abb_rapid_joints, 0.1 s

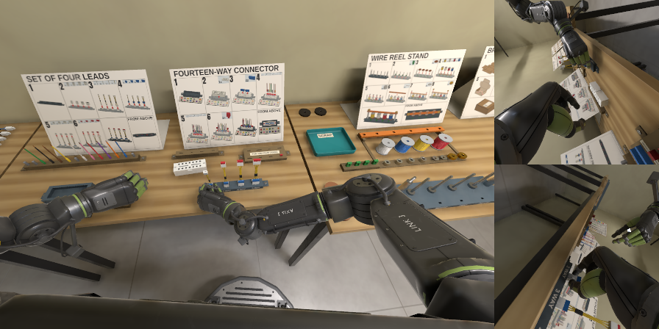R joints 58 9 -116 92 -40 -47 33, 441 148 832, 93 19 -31, -20 98 0, 1, tips 16 36 124, 16 58 125, 7 45 62, -10 43 56, -22 42 51. L joints 35 97 -82 122 -116 -20 112, 391 346 928, 87 8 -49, -11 99 -4, 12, tips 15 -28 124, 16 -66 126, 6 -43 74, -10 -41 66, -21 -39 60. Torso joints 459. Base. Head 3 53. Camera 96 7 1420, 61 3 -80, 5 -100 0
T_ROB_R: MoveAbsJ [58.4,9.0,-115.8,91.5,-40.1,-46.8,32.6], vmax, fine, tool0;
T_ROB_R: g_MoveTo 0.8;
T_ROB_R: Set_thumb [15.6,35.6,123.9];
T_ROB_R: Set_index [15.9,57.7,124.6];
T_ROB_R: Set_middle [6.9,45.2,62.5];
T_ROB_R: Set_ring [-10.4,43.2,55.6];
T_ROB_R: Set_little [-22.0,41.9,50.9];
T_ROB_L: MoveAbsJ [35.0,97.4,-81.9,121.9,-116.0,-20.4,112.5], vmax, fine, tool0;
T_ROB_L: g_MoveTo 11.8;
T_ROB_L: Set_thumb [14.7,-27.8,124.1];
T_ROB_L: Set_index [15.5,-66.1,125.7];
T_ROB_L: Set_middle [6.1,-43.2,73.7];
T_ROB_L: Set_ring [-9.5,-40.7,66.3];
T_ROB_L: Set_little [-20.9,-38.7,59.9];
Set_torso [459.5];
Set_base [0.0,0.0,0.0];
Set_head [3.0,52.7];

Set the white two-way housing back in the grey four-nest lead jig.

T_ROB_R: MoveAbsJ [60.5,9.5,-115.3,93.3,-34.8,-45.1,32.9], vmax, fine, tool0;
T_ROB_R: g_MoveTo 0.0;
T_ROB_R: Set_thumb [18.1,52.6,117.9];
T_ROB_R: Set_index [18.4,42.2,118.6];
T_ROB_R: Set_middle [6.9,45.3,62.5];
T_ROB_R: Set_ring [-10.6,43.5,55.3];
T_ROB_R: Set_little [-21.6,41.9,51.1];
T_ROB_L: MoveAbsJ [35.0,97.4,-81.9,121.9,-115.8,-20.4,112.3], vmax, fine, tool0;
T_ROB_L: g_MoveTo 11.5;
T_ROB_L: Set_thumb [14.6,-27.9,124.1];
T_ROB_L: Set_index [14.6,-66.5,125.7];
T_ROB_L: Set_middle [6.1,-42.9,73.6];
T_ROB_L: Set_ring [-9.6,-40.8,65.8];
T_ROB_L: Set_little [-20.6,-38.6,60.0];
Set_base [0.1,0.0,0.0];
